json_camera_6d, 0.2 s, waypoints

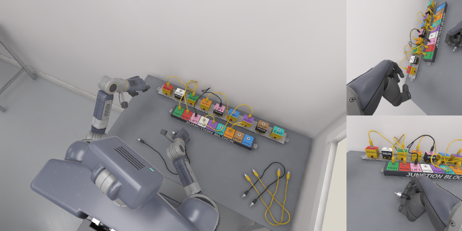R 14 111 1332, -33 12 94, 70 -63 33, 2, tips 18 34 105, 19 58 108, 6 45 63, -10 43 56, -22 42 51. L -168 -117 1226, 1 23 97, -91 41 -9, 10, tips 17 -29 106, 17 -65 108, 6 -43 74, -10 -40 66, -22 -39 60. Base. Camera 1236, -3 -49 -87
{"right": {"position": [0.014, 0.111, 1.332], "rotation": [-0.631, -0.766, -0.122, 0.703, -0.631, 0.328], "gripper": 0.002, "thumb": [0.018, 0.034, 0.105], "index": [0.019, 0.058, 0.108], "middle": [0.006, 0.045, 0.063], "ring": [-0.010, 0.043, 0.056], "little": [-0.022, 0.042, 0.051]}, "left": {"position": [-0.168, -0.117, 1.226], "rotation": [0.416, 0.885, -0.210, -0.909, 0.406, -0.090], "gripper": 0.010, "thumb": [0.017, -0.029, 0.106], "index": [0.017, -0.065, 0.108], "middle": [0.006, -0.043, 0.074], "ring": [-0.010, -0.040, 0.066], "little": [-0.022, -0.039, 0.060]}, "base": [0.000, 0.000, 0.000]}

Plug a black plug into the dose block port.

{"right": {"position": [0.019, 0.098, 1.307], "rotation": [-0.650, -0.755, -0.087, 0.697, -0.637, 0.329], "gripper": 0.000, "thumb": [0.019, 0.044, 0.101], "index": [0.020, 0.049, 0.102], "middle": [0.006, 0.045, 0.063], "ring": [-0.011, 0.043, 0.055], "little": [-0.022, 0.042, 0.051]}, "left": {"position": [-0.169, -0.117, 1.226], "rotation": [0.416, 0.885, -0.210, -0.909, 0.406, -0.090], "gripper": 0.010, "thumb": [0.017, -0.029, 0.106], "index": [0.018, -0.065, 0.107], "middle": [0.006, -0.043, 0.075], "ring": [-0.010, -0.040, 0.066], "little": [-0.021, -0.039, 0.059]}, "base": [0.000, 0.000, 0.000]}
